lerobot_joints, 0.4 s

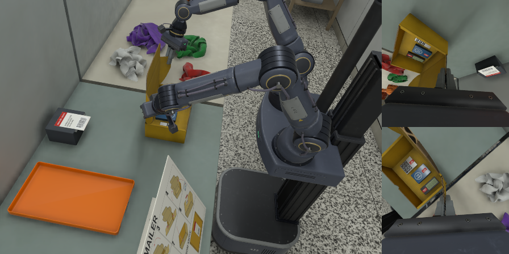R joints -2 41 3 73 -11 57 -45, 607 -165 191, 17 22 -96, 80 -60 0, 2. L joints -7 38 -15 84 29 42 100, 608 156 182, 34 -47 -82, 81 58 1, 2. Torso joints 542. Base. Camera 451 915 958, 1 -68 -73, -98 -13 11
{"right_j1.pos": -2.0, "right_j2.pos": 41.1, "right_j3.pos": 2.9, "right_j4.pos": 72.6, "right_j5.pos": -11.3, "right_j6.pos": 57.2, "right_j7.pos": -45.3, "right_grip.pos": 2, "left_j1.pos": -6.9, "left_j2.pos": 37.9, "left_j3.pos": -14.8, "left_j4.pos": 84.2, "left_j5.pos": 29.2, "left_j6.pos": 42.4, "left_j7.pos": 99.6, "left_grip.pos": 2, "t1.pos": 542.2, "forward.pos": 0.0, "left.pos": 0.0, "turn_left.pos": 0.0}

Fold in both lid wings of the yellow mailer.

{"right_j1.pos": -9.2, "right_j2.pos": 38.3, "right_j3.pos": -3.9, "right_j4.pos": 79.6, "right_j5.pos": -12.4, "right_j6.pos": 50.5, "right_j7.pos": -24.0, "right_grip.pos": 0, "left_j1.pos": -17.2, "left_j2.pos": 34.1, "left_j3.pos": -21.4, "left_j4.pos": 95.6, "left_j5.pos": 31.1, "left_j6.pos": 26.5, "left_j7.pos": 115.7, "left_grip.pos": 0, "t1.pos": 542.1, "forward.pos": 0.0, "left.pos": 0.2, "turn_left.pos": 0.0}
